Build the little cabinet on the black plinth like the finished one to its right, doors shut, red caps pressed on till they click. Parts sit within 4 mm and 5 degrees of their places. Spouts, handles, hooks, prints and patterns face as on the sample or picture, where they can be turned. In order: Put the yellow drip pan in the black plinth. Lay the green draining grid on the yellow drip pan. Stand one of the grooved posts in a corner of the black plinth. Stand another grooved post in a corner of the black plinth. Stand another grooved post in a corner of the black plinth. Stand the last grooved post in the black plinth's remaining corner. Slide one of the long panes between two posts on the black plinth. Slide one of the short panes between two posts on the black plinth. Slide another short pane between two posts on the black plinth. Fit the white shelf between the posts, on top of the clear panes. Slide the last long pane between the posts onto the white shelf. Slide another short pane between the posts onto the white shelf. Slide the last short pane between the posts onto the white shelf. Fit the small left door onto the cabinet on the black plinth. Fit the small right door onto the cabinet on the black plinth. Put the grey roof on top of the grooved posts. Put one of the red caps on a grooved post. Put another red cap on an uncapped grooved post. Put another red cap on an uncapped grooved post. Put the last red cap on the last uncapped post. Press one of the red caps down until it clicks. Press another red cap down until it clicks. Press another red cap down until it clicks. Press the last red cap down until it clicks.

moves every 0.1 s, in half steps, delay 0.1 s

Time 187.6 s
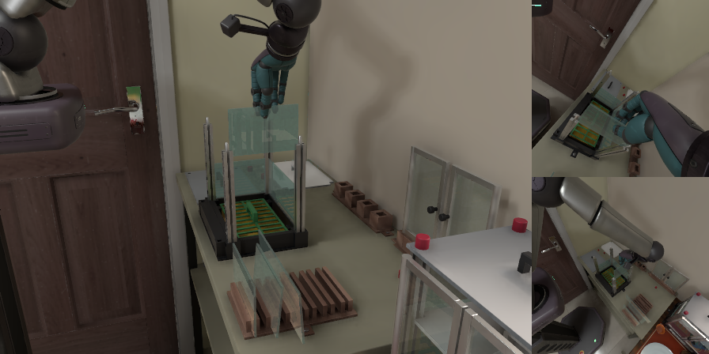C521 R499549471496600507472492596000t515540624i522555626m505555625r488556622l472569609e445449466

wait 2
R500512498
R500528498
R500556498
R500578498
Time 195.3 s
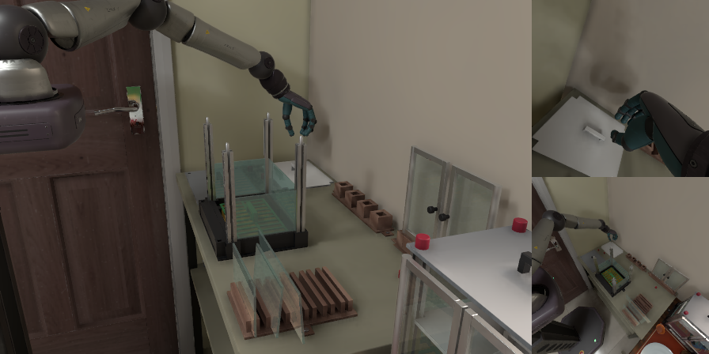C521 R524595589501600500595499530021t515529624i521564626m504565625r488566622l473568609e429502537

R498602498
R498572498
R498538498
hold
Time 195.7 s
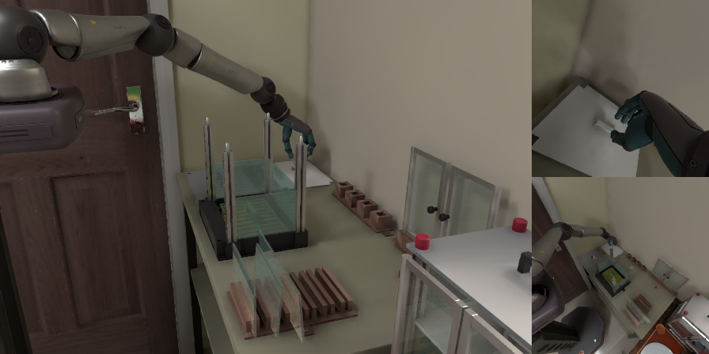C521 R524611589500600499596500529021t515529624i521564626m504565625r488566622l473568609e432517535

R498504498
hold
hold
hold
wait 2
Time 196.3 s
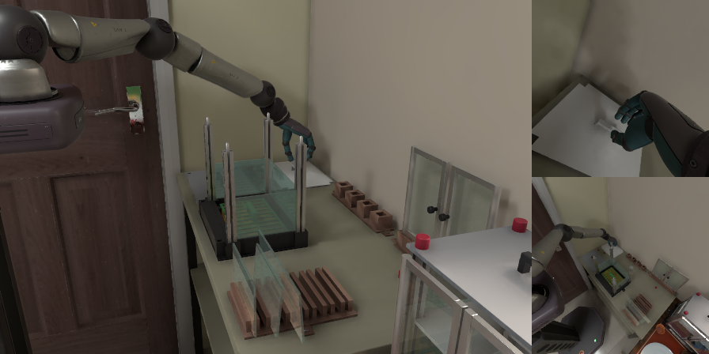C521 R524613590500600500596500529021t515529624i521564626m504565625r488566622l473568609e433520535

R500496496
hold
hold
R498496496
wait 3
R498512498
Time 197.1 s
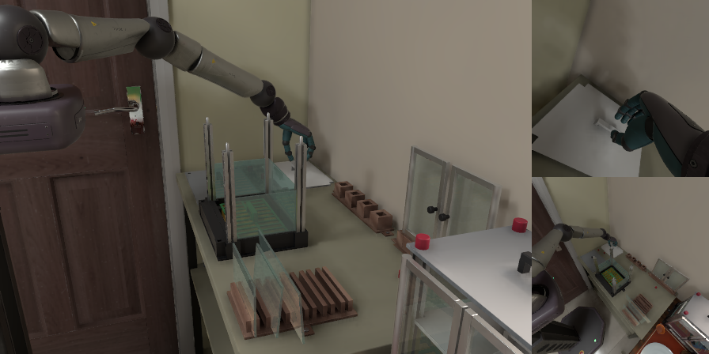C521 R524612589500600500596500529021t515529624i521564626m504565625r488566622l473568609e433519535

R496526500500502500500
R496540500
R496540500
R496530498
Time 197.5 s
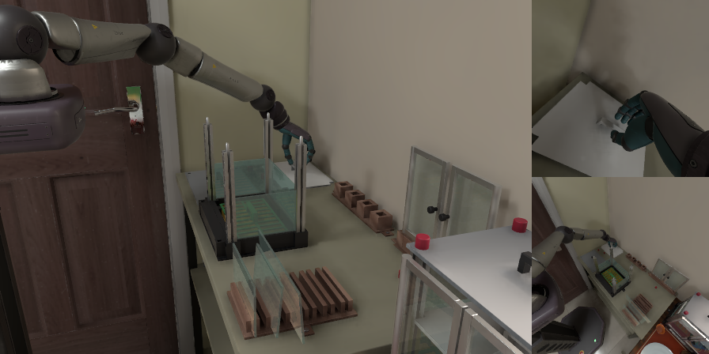C521 R524617590500600500596500528021t515529624i521564626m504565625r488566622l473568609e433522535

R498516496
hold
hold
hold
